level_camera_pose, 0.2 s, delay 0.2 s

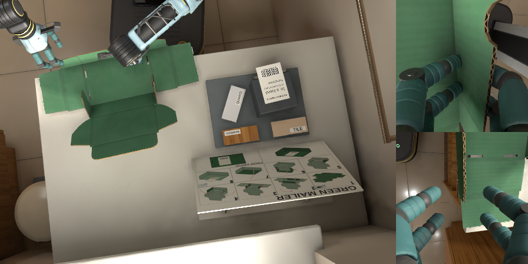R -433 1246 380, 24 95 -21, 19 -26 -95, 47, tips 19 -31 131, 19 32 131, -19 31 131, -19 -31 131. L -206 1311 413, -6 95 30, -17 -30 94, 0, tips 19 7 130, 19 -6 130, -19 -5 129, -19 8 131. Base. Camera 2134, 0 99 12, 100 0 0
R392811345524595479519474405047t500500500i500500500m500500500r500500500 L448828353494595530483470594000t500500500i500500500m500500500r500500500 B500500500

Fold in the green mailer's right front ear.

R388823356523593470517466407047 L448829353495595530483470594000t500474483i500535474m500531478r500459464
